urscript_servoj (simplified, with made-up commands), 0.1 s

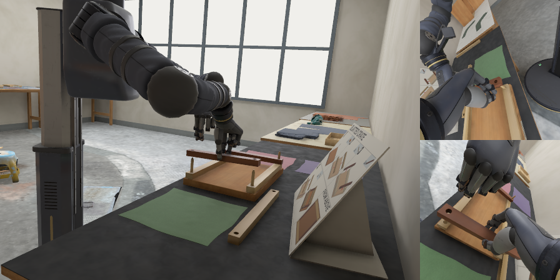R joints 57 47 -79 121 55 -53 15, 424 -65 927, 0 0 -100, 50 87 0, 23, tips 15 26 124, 24 63 126, 6 64 125, -10 43 56, -22 42 51. L joints 62 41 -78 121 87 -62 -32, 351 31 964, 0 0 -100, 25 97 0, 0, tips 15 -41 124, 24 -50 125, 6 -50 125, -10 -41 61, -21 -40 55. Torso joints 761. Base. Camera 304 -1036 1160, 8 98 -19, 100 -6 8
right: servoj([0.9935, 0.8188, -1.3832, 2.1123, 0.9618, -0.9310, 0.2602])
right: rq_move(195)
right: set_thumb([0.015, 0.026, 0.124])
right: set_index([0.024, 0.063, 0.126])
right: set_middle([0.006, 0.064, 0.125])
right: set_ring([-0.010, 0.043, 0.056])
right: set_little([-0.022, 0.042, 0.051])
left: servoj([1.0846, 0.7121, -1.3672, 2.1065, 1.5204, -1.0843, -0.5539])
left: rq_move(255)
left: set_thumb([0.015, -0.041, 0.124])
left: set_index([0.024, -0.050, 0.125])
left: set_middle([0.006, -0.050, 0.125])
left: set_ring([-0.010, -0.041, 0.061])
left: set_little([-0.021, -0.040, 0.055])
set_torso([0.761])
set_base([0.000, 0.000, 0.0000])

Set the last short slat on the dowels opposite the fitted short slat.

right: servoj([0.9824, 0.8176, -1.3824, 2.0954, 0.9730, -0.9128, 0.2565])
right: rq_move(234)
right: set_thumb([0.017, 0.047, 0.118])
right: set_index([0.022, 0.051, 0.122])
right: set_middle([0.005, 0.055, 0.121])
right: set_little([-0.021, 0.041, 0.051])
left: set_thumb([0.016, -0.044, 0.123])
left: set_index([0.023, -0.049, 0.124])
left: set_middle([0.006, -0.048, 0.124])
left: set_ring([-0.011, -0.041, 0.061])
set_base([0.000, 0.000, -0.0003])
